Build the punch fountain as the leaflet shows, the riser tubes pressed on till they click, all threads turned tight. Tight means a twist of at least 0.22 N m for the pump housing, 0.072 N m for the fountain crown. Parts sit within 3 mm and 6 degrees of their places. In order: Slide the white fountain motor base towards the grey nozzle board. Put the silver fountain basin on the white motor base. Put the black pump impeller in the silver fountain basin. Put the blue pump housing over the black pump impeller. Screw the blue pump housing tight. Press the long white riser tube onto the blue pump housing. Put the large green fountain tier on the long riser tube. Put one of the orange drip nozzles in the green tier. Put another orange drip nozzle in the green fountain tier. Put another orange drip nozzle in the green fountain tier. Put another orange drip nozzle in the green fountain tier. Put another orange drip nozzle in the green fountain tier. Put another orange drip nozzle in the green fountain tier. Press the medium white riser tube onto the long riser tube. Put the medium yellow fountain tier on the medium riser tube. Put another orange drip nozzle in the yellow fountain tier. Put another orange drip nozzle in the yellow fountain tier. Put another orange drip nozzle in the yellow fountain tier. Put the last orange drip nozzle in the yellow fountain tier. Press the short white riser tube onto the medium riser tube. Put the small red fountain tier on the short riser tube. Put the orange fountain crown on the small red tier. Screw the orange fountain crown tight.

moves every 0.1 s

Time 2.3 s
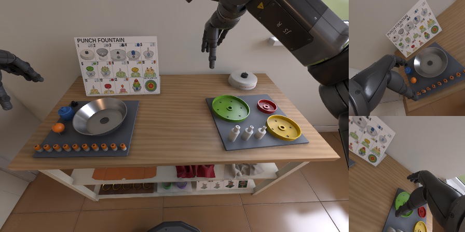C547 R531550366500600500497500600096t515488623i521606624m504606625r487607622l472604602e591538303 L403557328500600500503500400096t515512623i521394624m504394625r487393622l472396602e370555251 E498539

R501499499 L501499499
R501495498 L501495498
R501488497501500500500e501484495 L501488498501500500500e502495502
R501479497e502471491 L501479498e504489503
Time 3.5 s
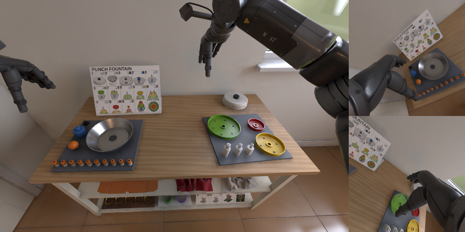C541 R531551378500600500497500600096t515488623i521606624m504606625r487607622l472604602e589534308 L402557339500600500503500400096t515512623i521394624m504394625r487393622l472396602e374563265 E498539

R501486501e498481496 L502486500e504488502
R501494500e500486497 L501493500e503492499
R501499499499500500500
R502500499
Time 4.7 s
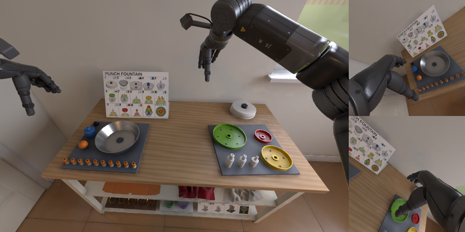C540 R532554380500600500497501600096t515488623i521606624m504606625r487607622l472604602e590534306 L403561342500600500503500400096t515512623i521394624m504394625r487393622l472396602e375565270 E498539

B520461566
B522459571
B523457574
B522458574
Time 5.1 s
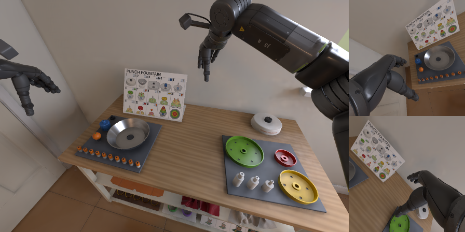C541 R531554380500600499497501600096t515488623i521606624m504606625r487607622l472604602e588534305 L402561342500600500503500400096t515512623i521394624m504394625r487393622l472396602e374565270 E498539

B521459571
B519463565
B516468556
B512474544
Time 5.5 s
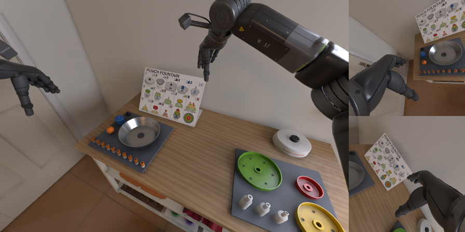C541 R530554380500600499497501600096t515488623i521606624m504606625r487607622l472604602e588533306 L402560342500600500503500400096t515512623i521394624m504394625r487393622l472396602e373565268 E498539

B508482530
B504491515
R498498498501500500500
R498498498
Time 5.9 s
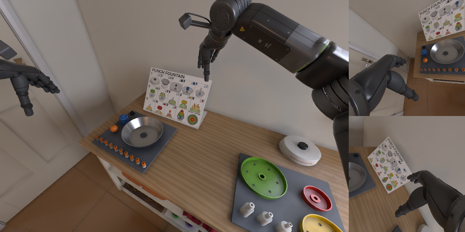C541 R531554380500600500497500600096t515488623i521606624m504606625r487607622l472604602e589533308 L402560341500600500503500400096t515512623i521394624m504394625r487393622l472396602e374565267 E498539

hold
hold
hold
hold
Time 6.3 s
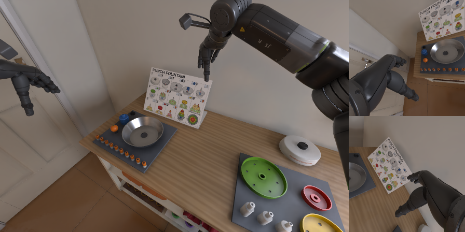C541 R531554380500600500497500600096t515488623i521606624m504606625r487607622l472604602e589534308 L402561342500600500503500400096t515512623i521394624m504394625r487393622l472396602e375565267 E498539

hold
hold
hold
R501499499 E502507
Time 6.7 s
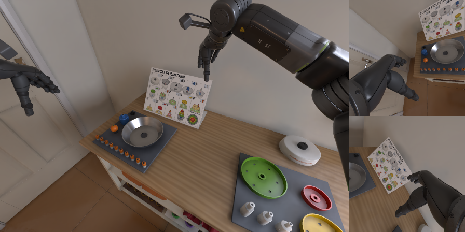C541 R531554380500600500497500600096t515488623i521606624m504606625r487607622l472604602e589534308 L402561342500600500503500400096t515512623i521394624m504394625r487393622l472396602e375565267 E498539

E505521
E508531
E507528
hold
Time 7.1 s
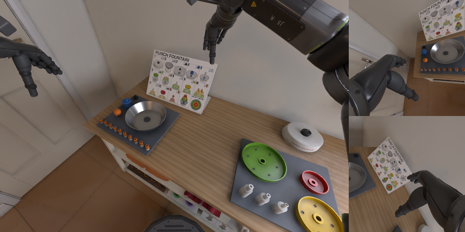C547 R535552381500600500500500600096t515488623i521606624m504606625r487607622l472604602e591532307 L406559346500600500500500400096t515512623i521394624m504394625r487393622l472396602e376563272 E500545

hold
hold
hold
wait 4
Ri501500500m501500500r500484501l500495502
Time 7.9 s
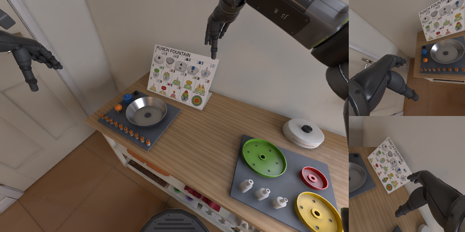C548 R536552381500600500500500600096t515488623i521606624m504606625r487606622l472604602e592531307 L406558346500600500500500400096t515512623i521394624m504394625r487393622l472396602e376563273 E500546

Ri502500500r500456492l502471507
Ri502500500m502500500r502438465l506442491
Rr503452448l507442463
Rr502479458l505467455
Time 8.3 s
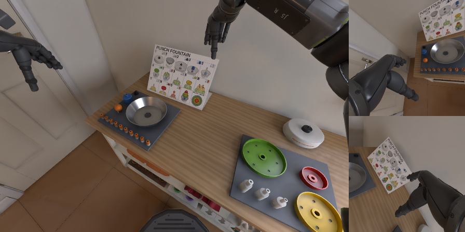C548 R536552381500600500500500600096t515488623i523606624m506606625r490540580l479540582e592531307 L406558346500600500500500400096t515512623i521394624m504394625r487393622l472396602e376563273 E500546

hold
Rr500500495l500500490
R502499499t500501500i501495501m500498500r500500496l500501494
R511504497500502500500t500507501i501490501m500493500
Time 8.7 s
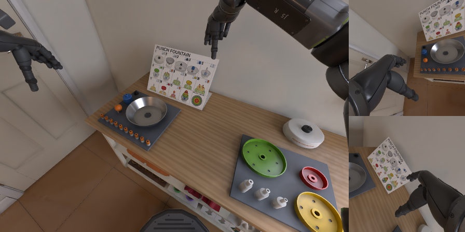C548 R536552381500600500500500600096t515489623i524602625m506605625r490540568l478539561e592531307 L406558346500600500500500400096t515512623i521394624m504394625r487393622l472396602e376563273 E500546

R522511495500504500500t500511501i500486501m500488500
R535518494500505500500t500514501i500488500m500488500
R544523493500507500500t500513500i500489500m500488500
R548525492500508500500t500512500i500489500m500488500
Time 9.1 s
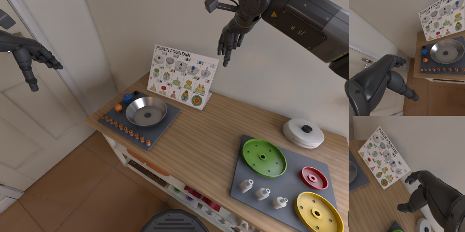C548 R551561379500600500509500600068t515505624i524586626m506590625r490540567l478540559e602536303 L406558346500600500500500400096t515512623i521394624m504394625r487393622l472396602e376563273 E500546

R548526491500508501500t500506500i500495500m500489500
R548525492500508500500t500506500i500496500m500495500
R548526492500508500500t500502500i500499500m500499500
R548526492500508500500t500510499i500495499m500497499r500501498l501500499
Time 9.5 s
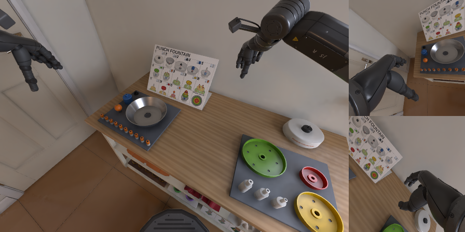C548 R571572376500600500520500598055t515511624i524581626m506583625r490540567l478540559e615542294 L406558346500600500500500400096t515512623i521394624m504394625r487393622l472396602e376563273 E500546

R548526492500508500500t500502500i500499500m500498500r500501500l501500500
R548526491500508500500t500506500i500497500m500496500r500500499
R548525492500507500500t500498500i500502500m500500501r500500501
R548526491500507500500t500498500i500501500
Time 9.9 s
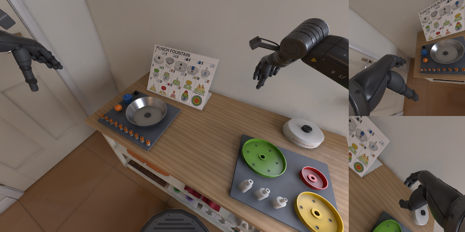C548 R591583373500600500531500595049t515516624i524579625m506580626r490540566l479540559e624548284 L406558346500600500500500400096t515512623i521394624m504394625r487393622l472396602e376563273 E500546

R548526492500508500500m500501500
R547525492500508500500
R547525492500508500500
R547525492500508500500
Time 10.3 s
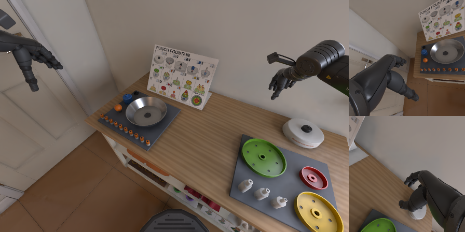C548 R610594370500600500542500591052t515514624i524580625m506580625r490540566l479540559e630552275 L406558347500600500500500400096t515512623i521394624m504394625r487393622l472396602e376563273 E500546

R548526492500508500500
R547525492500508500500
R548526491500508499500
R547525491501508499500
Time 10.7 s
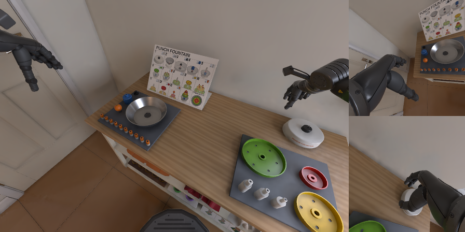C548 R630606366500600500552500585052t515514624i524580625m506580625r490540566l479540559e633555268 L406558347500600500500500400096t515512623i521394624m504394625r487393622l472396602e376563273 E500546

R547526492501508500500
R547525492500508500500
R547526492500508500500
R547525492500508500500
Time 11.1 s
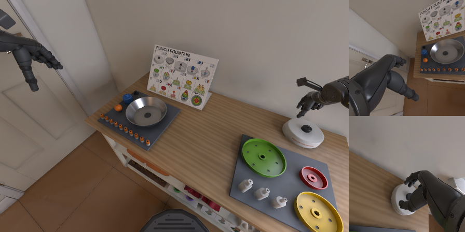C548 R650617363499600500562501579052t515514624i524580625m506580625r490540566l479540559e634558265 L406558347500600500500500400096t515512623i521394624m504394625r487393622l472396602e376563273 E500546

R547525492500508499500
R544524493501508499500e497505506
R539522493501507499500
R530515495501505500500
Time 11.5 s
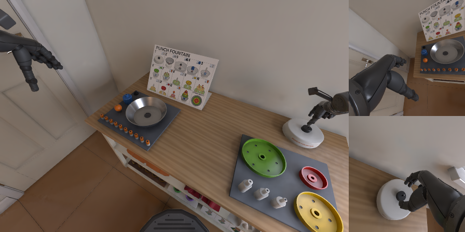C548 R668627361500600500570500572052t515514624i524580625m506580625r490540566l479540559e633561268 L406558347500600500500500400096t515512623i521394624m504394625r487393622l472396602e376563273 E500546

R520510496500503500500
R510504498500502499500
R504500499
hold
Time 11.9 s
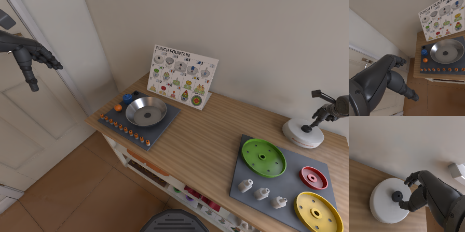C548 R672629360500600500571500570052t515514624i524580625m506580625r490540566l479540559e632562269 L406558347500600500500500400096t515512623i521394624m504394625r487393622l472396602e376563273 E500546

hold
R499499499
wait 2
R499497498
hold
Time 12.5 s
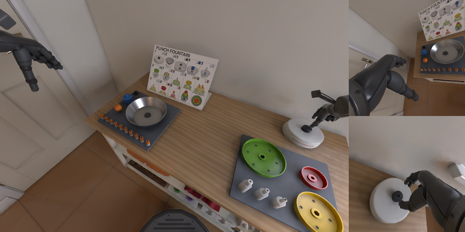C548 R672629360500600500571500570052t515514624i524580625m506580625r490540566l479540559e632562269 L406558347500600500500500400096t515512623i521394624m504394625r487393622l472396602e376563273 E500546

hold
hold
R499508499
R498518498
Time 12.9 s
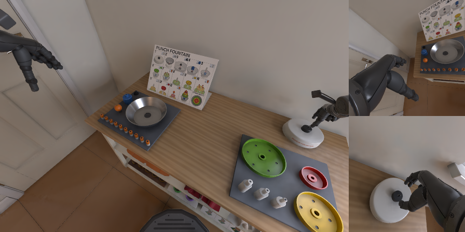C548 R672630360500600500571500570052t515514624i524580625m506580625r490540566l479540559e632562269 L406558347500600500500500400096t515512623i521394624m504394625r487393622l472396602e376563273 E500546

R498524498
R499522499t500503500i500497500m500497500
R499517499t500505500i500495500m500495500
R499511499t500505500i500495500m500495500
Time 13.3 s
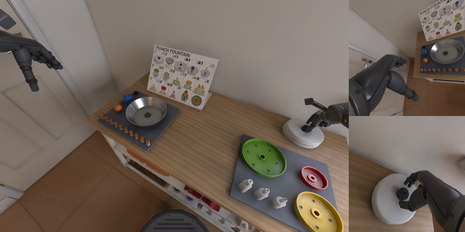C548 R672640359500600500571500570047t515516624i524578625m506578625r490540566l479540559e630566271 L406558347500600500500500400096t515512623i521394624m504394625r487393622l472396602e376563273 E500546

R499505500t500504500i500495500m500495500
R499501500t500504500i500495500m500495500
R500499499t500499500i500495500m500495500
Ri500495500m500495500
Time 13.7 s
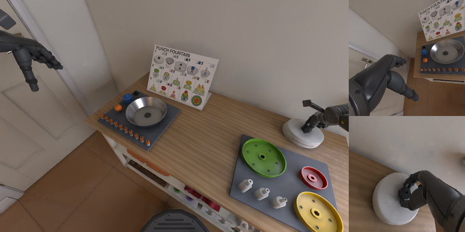C548 R672642360500600500571500570038t515518624i524571625m506571625r490540566l479540559e630567272 L406558347500600500500500400096t515512623i521394624m504394625r487393622l472396602e376563273 E500546

Ri500495500m500495500
Ri500495500m500495500
Rt500501500i500499500m500499500
R499499499t501513498i499495498m500495497r500500498l500500499
Rt502525494i498489496m500490495r500500497l500500497
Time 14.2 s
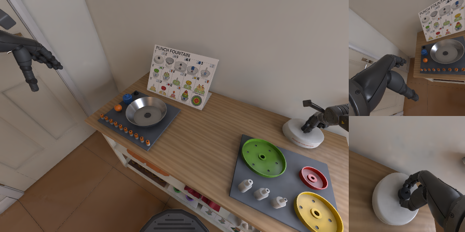C548 R672642359500600500571500570034t515519624i524568625m506567625r490540565l479540559e630567272 L406558347500600500500500400096t515512623i521394624m504394625r487393622l472396602e376563273 E500546

Rt503533491i498484495m500485494
Rr500500497
Ri498483495m499484494r500500497l501501498
Rt503531490l501501498
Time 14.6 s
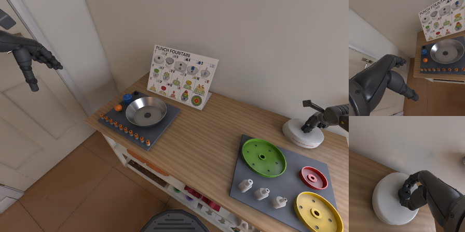C548 R672642359500600500571500570031t515520624i524567625m506567625r490540561l479540555e630567272 L406558347500600500500500400096t515512623i521394624m504394625r487393622l472396602e376563273 E500546

Rr500500497l501501498
Rt503532490l500500498
R500497499r500501497l500500498
R500496499
R500494499r500501498l500501498
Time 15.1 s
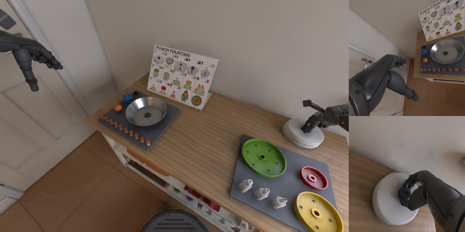C548 R672642359500600500571500570031t515520624i524567625m505567625r490541558l479541553e630567271 L406558347500600500500500400096t515512623i521394624m504394625r487393622l472396602e376563273 E500546

R500491499
R500489499r500501498
R500487499
R499486499
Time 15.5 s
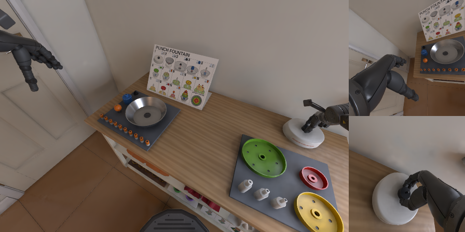C548 R671641359500600499571500570032t515520624i524567625m505567625r490542556l478542551e630566270 L406558346500600499500499400096t515512623i521394624m504394625r487393622l472396602e375563272 E500546

Ri497484495r499501499l500500499
R499487500
R498497498
R498497499
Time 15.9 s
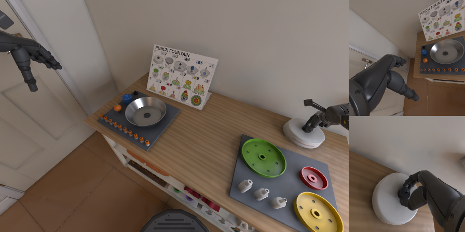C548 R671641359500600500571500570031t515521624i524567625m505567625r490542556l478542551e630566270 L405558346500600500500500400096t515512623i521394624m504394625r487393622l472396602e374563272 E500546

hold
hold
hold
hold
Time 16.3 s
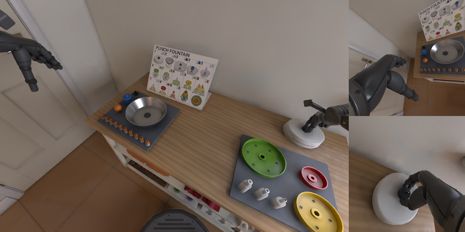C548 R672641359500600500571500570031t515521624i524567626m505567625r490542556l478542551e630567270 L406558346500600500500500400096t515512623i521394624m504394625r487393622l472396602e375563273 E500546

R498495500
R498494500
R498493500
R498492500
hold
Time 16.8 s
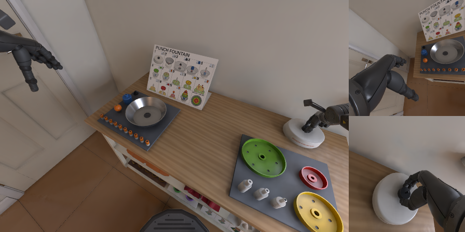C548 R671641359500600500571500570031t515521624i524567626m505567625r490542556l478542551e630566271 L406558346500600500500500400096t515512623i521394624m504394625r487393622l472396602e375563273 E500546

hold
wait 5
R498491500
R498489500
R498487500
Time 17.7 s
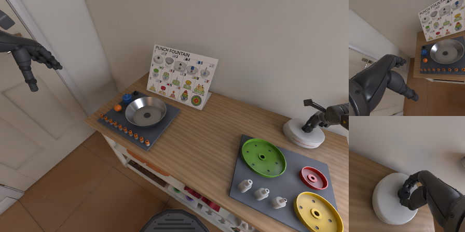C548 R671641359500600499571500570031t515521624i524567626m505567626r490542556l478542551e630566270 L405558346500600500500500400096t515512623i521394624m504394625r487393622l472396602e375563272 E500546

R498485500
R498483499
R499481498
R499486497t503533489i498484495m500483494r500501500
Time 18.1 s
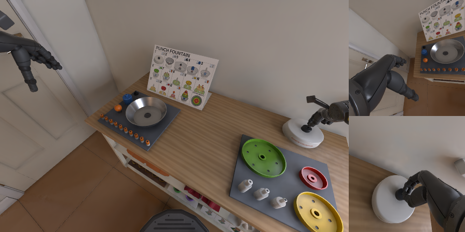C548 R672635360501600501571499570000t517544618i522554621m505553619r490542556l478542551e632564270 L405558346500600500500500400096t515512623i521394624m504394625r487393622l472396602e376563273 E500546

R501496498t501513495i500493499
R500499500499500501500t501510497i499491498m500495500
R500498499t499486506i501506503m501507505r500497510l501497509
Rt499491506i501502503m501504505
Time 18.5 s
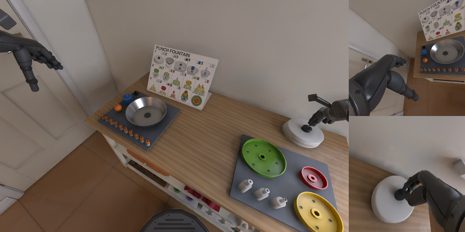C548 R672634359500600500571500570000t516541621i523555624m505553623r490541561l479539555e631564269 L406558347500600499500499400096t515512623i521394624m504394625r487393622l472396602e375563273 E500546

Rt499495504i501501502m501502504
R499498499i500496500m501498501r500500503
Rt500498500i500501500m500505500
R500499500500501500500t500491500i500510500m500511500
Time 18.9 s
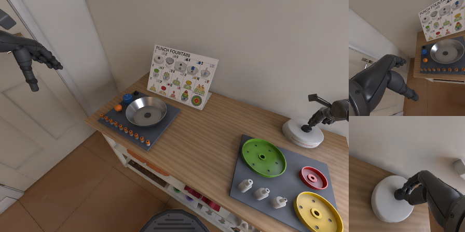C548 R672634360500600500571500570004t515537624i524555625m506556625r490540566l479539560e632564270 L406558347500600500500500400096t515512623i521394624m504394625r487393622l472396602e376563273 E500546

R500499499500502500500t500486500i500516500m500516500
R499498499500504500500t500483500i500518500m500517500
R499498499500507500500t500484500i500516500m500516500
R499499499500509500500
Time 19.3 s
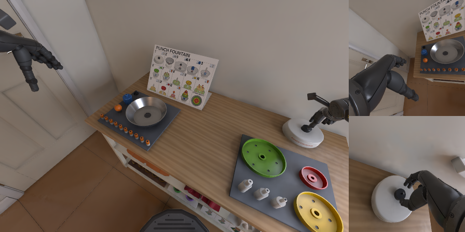C548 R672634360499600500577500564044t515518624i524576625m506576625r490540566l479539560e631564270 L406558347500600500500500400096t515512623i521394624m504394625r487393622l472396602e376563273 E500546

R499500499500510499500
R499501499500510499500
R499501499500510500500
R499501499500510500500
